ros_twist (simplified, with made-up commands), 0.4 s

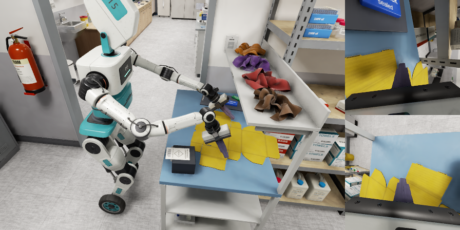R 719 -269 860, 48 -5 -88, -88 -5 -48, 0. L 797 97 838, 73 -12 -67, 66 -11 74, 0. Base. Camera 521 -1021 1621, -9 81 -58, 99 12 2

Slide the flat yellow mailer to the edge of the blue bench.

right_twist: {linear: {x: 0.042, y: -0.017, z: -0.056}, angular: {x: 0.14, y: -0.01, z: -0.39}}
right_gripper: {position: 0.000}
left_twist: {linear: {x: -0.001, y: -0.001, z: -0.013}, angular: {x: 0.00, y: 0.00, z: 0.00}}
left_gripper: {position: 0.000}
cmd_vel: {linear: {x: 0.000, y: 0.000}, angular: {z: 0.000}}
